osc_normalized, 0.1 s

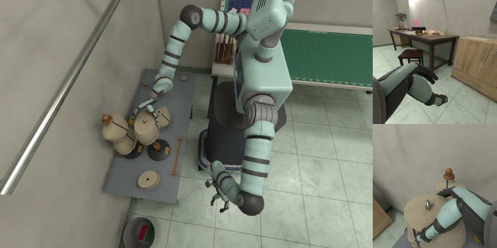R 506 198 394, -8 78 -62, 100 7 -4, 81, tips 12 -12 102, 17 94 101, 3 97 101. L 141 536 116, 37 63 -68, 86 -51 0, 40, tips 13 -13 105, 18 -66 105, 4 -66 106. Base. Camera 271 584 1134, 5 -46 -89, -100 -6 -2

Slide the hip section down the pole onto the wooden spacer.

[0.001, 0.000, -0.147, 0.000, 0.000, 0.000, -0.98, 0.000, 0.000, 0.000, 0.000, 0.000, 0.000, 0.000, 0.000, 0.000, 0.000, 0.000, 0.000, 0.000, 0.000, 0.000, -0.02, 0.000, 0.000, 0.000, 0.000, 0.000, 0.000, 0.000, 0.000, 0.000, 0.000, 0.000, 0.000]
